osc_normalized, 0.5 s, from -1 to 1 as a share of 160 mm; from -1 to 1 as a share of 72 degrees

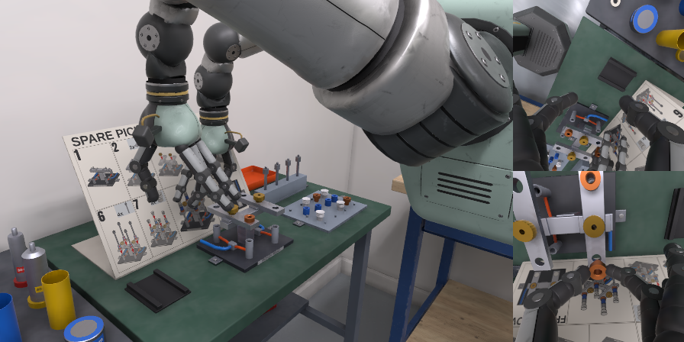R 543 71 142, 0 0 -100, -2 100 0, 16, tips 0 -19 145, 23 82 144, 0 16 146, -23 87 142. L 423 272 223, 1 0 -100, 90 44 1, 50, tips 0 35 145, 23 -99 133, 0 -33 147, -23 -96 135. Base. Camera -47 613 463, 62 -71 -33, -75 -66 2

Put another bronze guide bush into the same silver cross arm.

[0.001, -0.011, -0.010, 0.000, 0.000, 0.000, 0.97, 0.000, 0.000, 0.000, 0.000, 0.000, 0.000, 0.000, 0.000, 0.000, 0.000, 0.000, 0.000, 0.000, 0.000, 0.000, 0.000, 0.000, 0.000, 0.20, 0.000, 0.000, 0.000, 0.000, 0.000, 0.000, 0.000, 0.000, 0.000, 0.000, 0.000, 0.000, 0.000, 0.000, 0.000]
